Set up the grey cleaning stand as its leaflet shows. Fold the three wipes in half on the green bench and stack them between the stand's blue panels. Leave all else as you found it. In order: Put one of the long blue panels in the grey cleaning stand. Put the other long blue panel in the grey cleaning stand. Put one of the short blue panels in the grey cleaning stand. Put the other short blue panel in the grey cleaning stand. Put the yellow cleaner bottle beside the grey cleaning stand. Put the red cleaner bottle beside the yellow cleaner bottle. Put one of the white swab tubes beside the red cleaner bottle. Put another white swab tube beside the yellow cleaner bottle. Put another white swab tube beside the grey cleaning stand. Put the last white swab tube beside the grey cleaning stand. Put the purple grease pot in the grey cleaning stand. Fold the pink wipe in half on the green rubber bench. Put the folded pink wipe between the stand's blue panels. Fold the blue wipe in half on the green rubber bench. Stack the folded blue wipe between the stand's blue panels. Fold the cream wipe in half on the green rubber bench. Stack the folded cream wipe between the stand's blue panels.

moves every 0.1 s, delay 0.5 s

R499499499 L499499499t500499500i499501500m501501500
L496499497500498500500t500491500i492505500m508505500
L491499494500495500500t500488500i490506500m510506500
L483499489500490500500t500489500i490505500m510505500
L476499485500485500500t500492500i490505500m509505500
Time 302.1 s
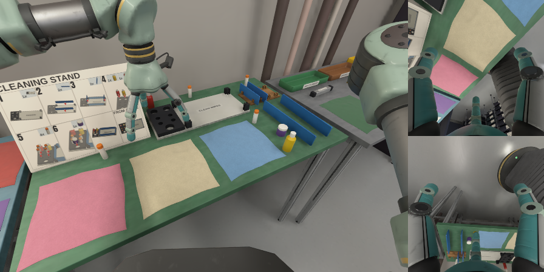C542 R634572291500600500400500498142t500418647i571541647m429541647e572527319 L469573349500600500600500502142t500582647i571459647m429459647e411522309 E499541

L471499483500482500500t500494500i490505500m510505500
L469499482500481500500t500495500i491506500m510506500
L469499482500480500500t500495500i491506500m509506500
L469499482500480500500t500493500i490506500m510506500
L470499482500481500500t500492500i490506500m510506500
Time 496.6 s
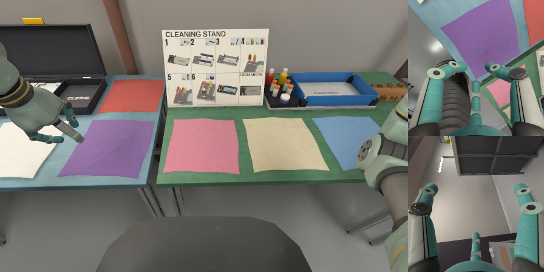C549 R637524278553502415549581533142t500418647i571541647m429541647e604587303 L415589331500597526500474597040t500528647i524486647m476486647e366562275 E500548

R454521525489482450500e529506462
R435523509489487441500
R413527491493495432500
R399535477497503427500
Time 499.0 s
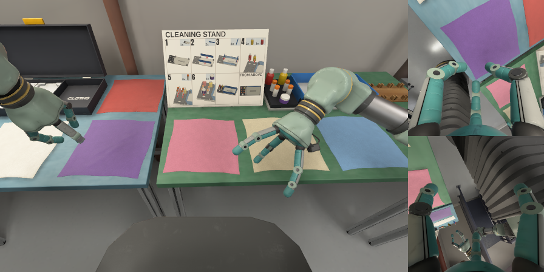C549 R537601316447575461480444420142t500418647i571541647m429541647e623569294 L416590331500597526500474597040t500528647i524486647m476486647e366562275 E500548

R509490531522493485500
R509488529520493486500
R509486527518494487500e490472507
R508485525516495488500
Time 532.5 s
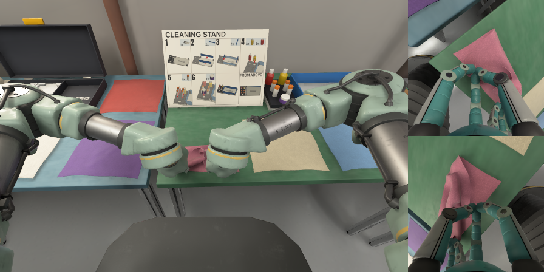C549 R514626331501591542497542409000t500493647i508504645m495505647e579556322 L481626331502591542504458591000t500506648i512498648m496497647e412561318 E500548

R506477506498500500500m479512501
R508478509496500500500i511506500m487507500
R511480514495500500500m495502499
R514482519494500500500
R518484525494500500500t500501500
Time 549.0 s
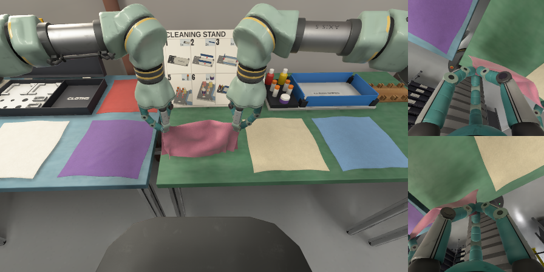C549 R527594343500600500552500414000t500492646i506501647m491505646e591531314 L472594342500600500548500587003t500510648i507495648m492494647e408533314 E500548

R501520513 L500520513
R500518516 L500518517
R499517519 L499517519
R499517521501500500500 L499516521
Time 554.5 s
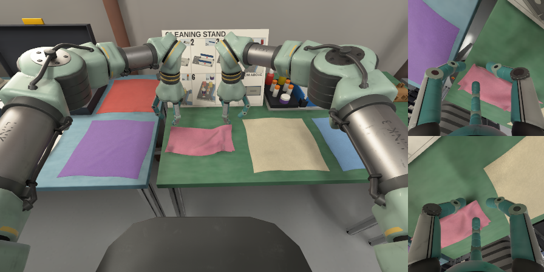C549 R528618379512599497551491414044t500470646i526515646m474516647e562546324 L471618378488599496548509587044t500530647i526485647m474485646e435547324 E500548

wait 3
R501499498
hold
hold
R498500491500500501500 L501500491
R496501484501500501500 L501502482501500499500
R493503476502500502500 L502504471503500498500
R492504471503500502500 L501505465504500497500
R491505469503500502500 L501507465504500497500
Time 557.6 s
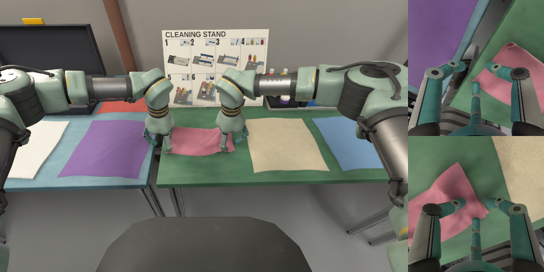C549 R525630358507600504551500414044t500470646i526515646m473515647e580552321 L465630357493600503548501588044t500530647i526485647m474485646e412553318 E500548

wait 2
Lm500501501
R500497499 L501497499
R500495499m501500500 L501494499
R500490499m501500501 L501490500
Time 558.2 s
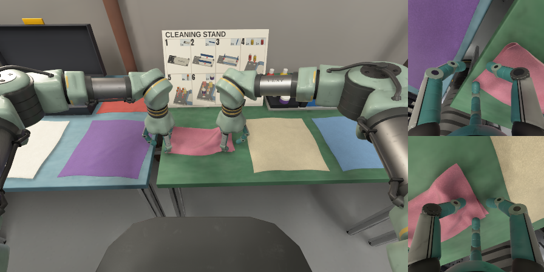C549 R525630358507600504551500414044t500470646i526515646m474515646e580552321 L465630357493600503548501588044t500530647i526485647m474485647e412553318 E500548

R500486499m500500501 L500486500
R500482501499500500500 L501482502m500500499
R501480505498500500500 L503481505499500500500
R502480512497500499500 L506480512497500500500
R503481519497500499500 L510482519496500501500
R504485524497500499500 L511485524
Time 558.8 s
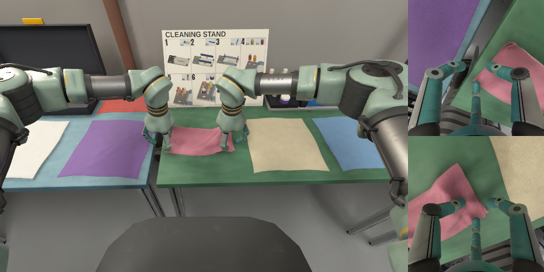C549 R525628358507600504551500414044t500470646i526515646m474515647e580551321 L465627357493600503548501588044t500530647i526485647m474486647e412551318 E500548

R504490524498500499500 L510491525498500501500
R504496522 L507496523499500501500
R504500521 L505501521
R503503518500500500500 L503503518
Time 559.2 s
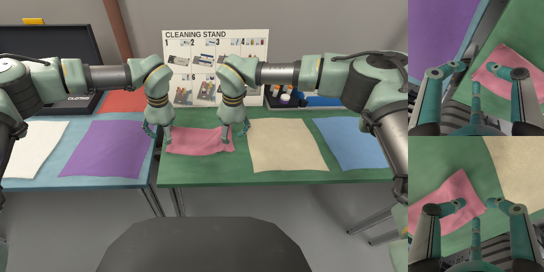C549 R525621362508600501551497414044t500470646i526515646m474515647e577547322 L467621361492600500548503588044t500530647i526485647m474486646e416548319 E500548

R502505514 L502504515
R501504509 L501503510
R501502504
L500500500
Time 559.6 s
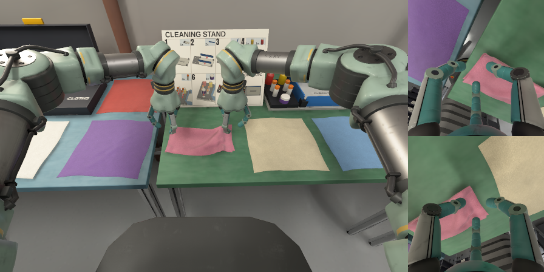C549 R527619370509600499551495414044t500470646i526515646m474515647e572546323 L470619369491600498548506587044t500530647i526485647m474486646e425547322 E500548

hold
hold
hold
R500503499 L500503499
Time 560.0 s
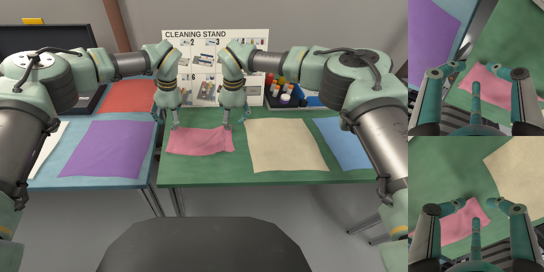C549 R527621375508600498551494414044t500470646i526515646m474515647e568548323 L470621374491600498548506587044t500530647i526485647m474486646e429548323 E500548

R500507500 L500507500
R500513500 L500512500
R501515501 L499515501
R501515500 L499515500
R501513500 L499513500
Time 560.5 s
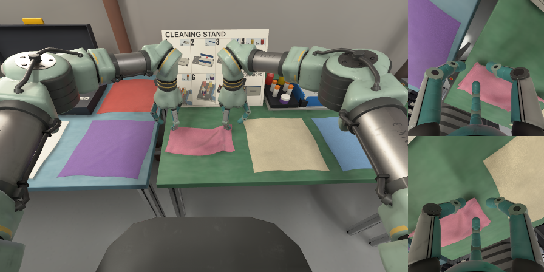C549 R527621375508600499551494414044t500470646i526515646m474515647e568548323 L470621374491600498548506587044t500530647i526485647m474486646e429549323 E500548

R500509499 L500510499
R501507499 L500507499
R501504498 L500504499
R501502498
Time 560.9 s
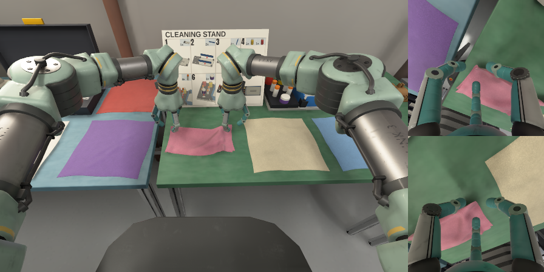C549 R527627376509600499551494414044t500470646i526515646m474515647e567552324 L470626375491600498548506587044t500530647i526485647m474486646e430552323 E500548

hold
hold
R500500499t500503500i497498500m504498500 L501499498t500496500i496502500m503501500
R499500499t500504500i496498500m505497500 L502500498t500495500m504502500
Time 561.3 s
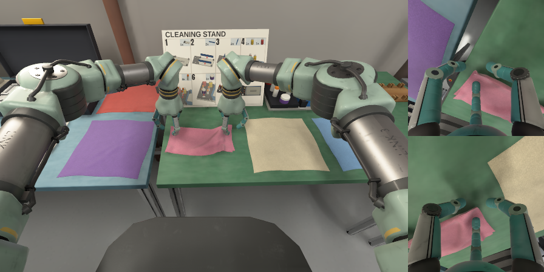C549 R527630376508600499551494414044t500470646i526515646m474515647e567554324 L470630375491600498548506587044t500530647i526485647m474486646e430554323 E500548

R498500499t500504500i496498500 Lt500495500i496502500
Rt500504500i496498500m505497499 L502500499t500495500i496503500m504502500
R498500499t500504500i496498500m505497499 L502500499t500495500i496503500m504502500
Rt500504500i496498500m504497500 L502500499t500495500i496503500m504502500
R498500498t500504500i496498500m504497500 L502499499t500495500i495502500m503503500
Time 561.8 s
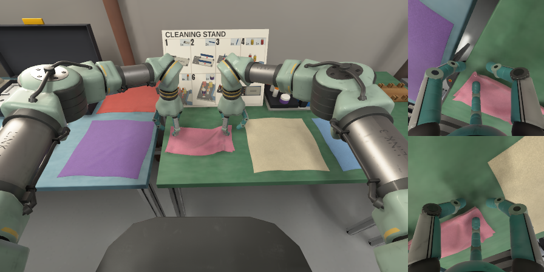C549 R527630376508600499551494414041t500471646i525514646m475515647e567554324 L470630375491600498548506587041t500528647i525486647m475486646e431555323 E500548

R498500498t500504500i496498500 Lt500495500i495502500m503503500
R498500499t500504500i496497500m504497500 L502500499t500495500i495502500m503503500
R498500499t500504500i496497500m503497500 L502500499t500495500i495503500m503503500
R498500499t500504500i496497500m503497500 L502500499t500495500i495503500m503503500
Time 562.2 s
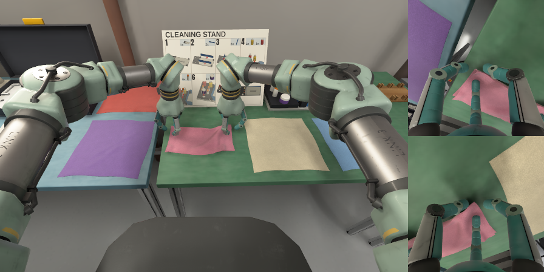C549 R527630376508600499551494414030t500477646i520512646m481512646e566554324 L471630375491600498548506587030t500522647i520489647m480487646e431555324 E500548

R498500499t500504500i496498500m503496500 L502499499t500495500i495503500m503503500
R498500499t500504500i496498500m503496500 L502499499t500495500i495503500m503503501
R498500499t500504500i496498500m503496500 L502500499t500495500i495503500m503503501
Rt500504500i496497500m503496500 Lt500495500i494503499m503503500
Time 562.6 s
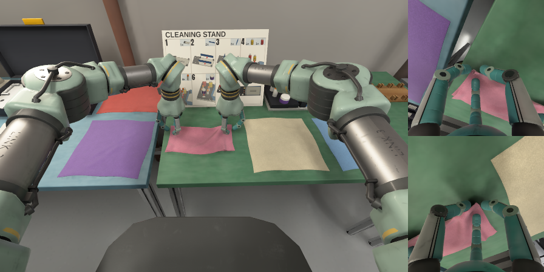C549 R526630376508600499551494414021t500482646i516509646m484511646e565554324 L471630375491600498548506587019t500516647i515491647m483489646e432555324 E500548

Rt500504500i495497500m503496500 L501500499t500494500i493504499m504504500
Rt500504500i495497500m503497500 Lt500493499i494504498m504505499
R500500499t500505500i494497499m504497500 Lt500496499i497503498m505505500
Rt500506500i493496499m504496500 Lt500498498m505505499
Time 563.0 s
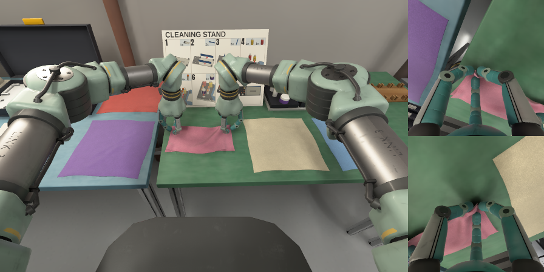C549 R525630376508600499551494414011t500487646i511506647m489508646e565554324 L472630375491600498548506587008t500509647i510494648m487491647e433555324 E500548

Rt500507499i497498498m500498499 Lt500493496i492507495m504504497
Rt500507497i491494495m507495496 Lt500487493i483511490m512509492
Rt500514493i482489489m516490491 Lt500481489i477515484m518512486
Rt500519489i475484483m522485485 Lt500479488i474517482m521514485
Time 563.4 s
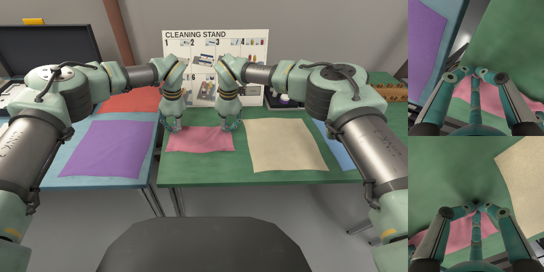C549 R525630376508600499551494414005t500490647i508505648m491507647e564554324 L473630376491600498548506587005t500507649i509493649m490492648e433555324 E500548

Rt500519488i474484481m523485484
L500500499
hold
Ri475484482
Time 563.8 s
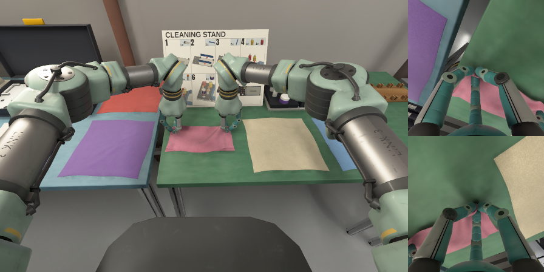C549 R525630376508600499551495414004t500491648i508506649m491507647e564554324 L473630375491600498548506587004t500507648i509493649m491493647e433555324 E500548

hold
R501500499 L500498499
R501498498 L500496498
R501493497 L500492497
R501489496 L500488496
R500484493501500501500 L500483493501500499500
R500480489503500501500 L500480489503500499500
R501477483504500502500e521490497 L500477483504500498500
R502474479505500502500 L500475479504500498500
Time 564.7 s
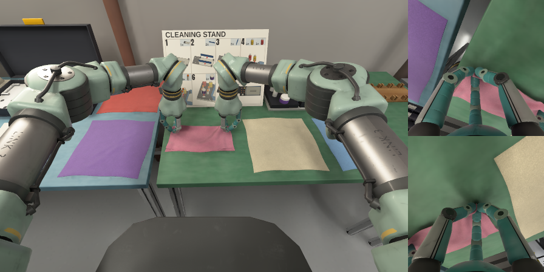C549 R525630376509600499551494414002t500491648i507506648m493506647e565554324 L472630375491600498548506587003t500507648i508493649m491493647e432554324 E500548

R502473476504500503500 L500472477504500497500e476488493
R502471476504500503500 L500471476504500498500e477488492
R501470479504500502500 L499470479505500498500
R501468483505500502500 L500469483505500498500
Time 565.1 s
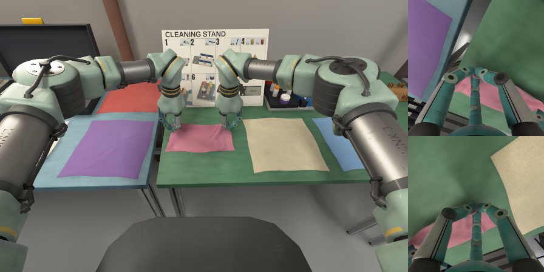C549 R525625373508600501551497414001t500491648i507506648m494506647e570549323 L472625373492600500548504587002t500507648i508493649m491493647e427550322 E500548

R500467488506500502500 L500467488506500498500
R501466491507500502500 L500466491506500498500
R500465492507500502500 L500464492507501499500
R501462493507500502500 L500463493507501499500
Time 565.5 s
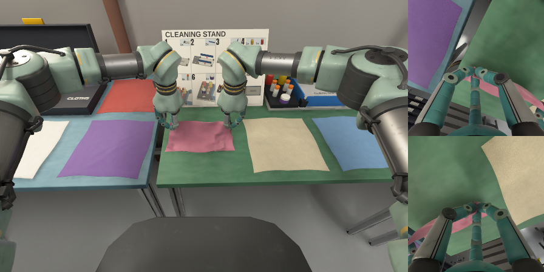C549 R525615366504600506551503414001t500491648i507506648m494506647e580543321 L472615365495600506548497587002t500506648i508493649m491493647e418544320 E500548

R501460494507500501500 L500460494507500499500
R501460495507499501500 L500460495507500499500
R500465496506499501500 L500465497506500499500
R500473498505500501500 L500473497505500499500
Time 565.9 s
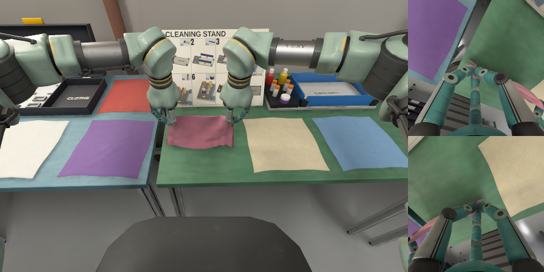C549 R525604362502599514551511415001t500491648i507506648m494506647e585536318 L472604362497599514548489587002t500506648i508493649m491493647e413538317 E500548

R500484498 L500484499
L500492499
R500497499
hold
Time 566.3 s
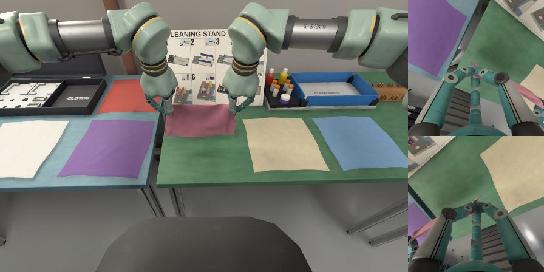C549 R526590361500597523552520417001t500491648i507506648m494506647e588528315 L472590360499597522549481585002t500506648i507493649m491493647e410530314 E500548

hold
hold
hold
hold
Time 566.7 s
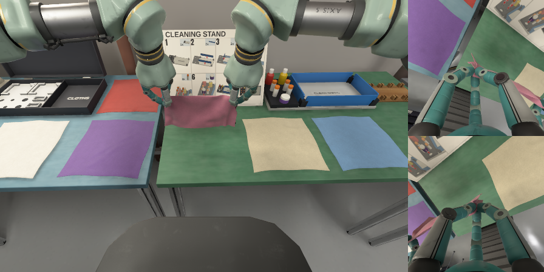C549 R526585361500597526551523417001t500491648i507506648m494506647e589526314 L472585360499597526548478585002t500506648i507493649m491493647e410528313 E500548

hold
hold
hold
hold
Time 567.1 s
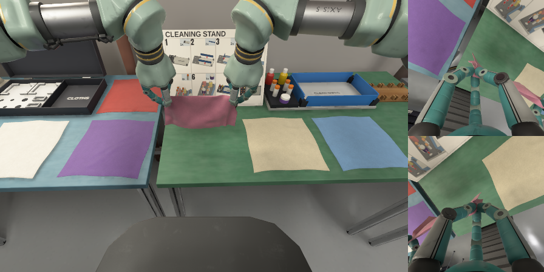C549 R526585361500597526551522417001t500491648i507506648m494506647e589526314 L472585360499597525549478585002t500506648i507493649m491493647e410528313 E500548

hold
hold
hold
hold
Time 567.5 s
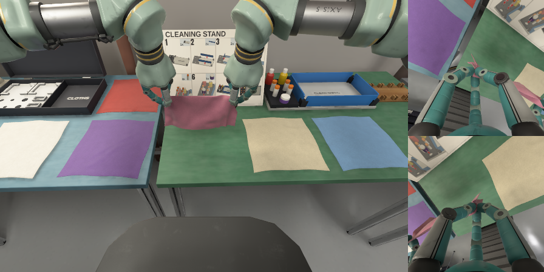C549 R526585361500597526551522417001t500491648i507506648m494506647e589526314 L472585360499597525549478585002t500506648i507493649m491493647e410528313 E500548

hold
hold
hold
hold
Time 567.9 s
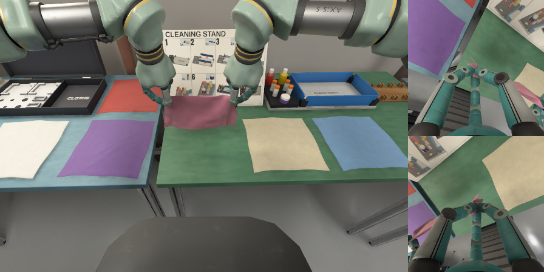C549 R526585361500597526551522417001t500491648i507506648m494506647e589526314 L472585360499597525549478585002t500506648i507493649m491493647e410528313 E500548

B500499500
B501495500
B503489500
B505481501
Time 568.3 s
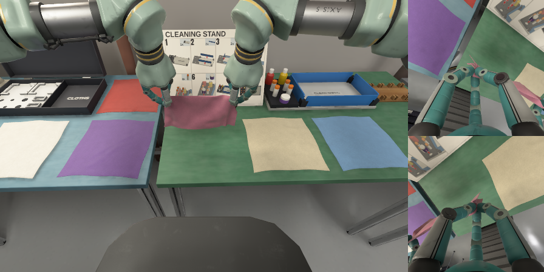C549 R526585361500597526551522417001t500491648i507506648m494506647e589526314 L472585360499597525549478585002t500506648i507493649m491493647e410528313 E500548

R504500500 B506473501
R505500500500500501500 B508465501
B510459501
B511453501
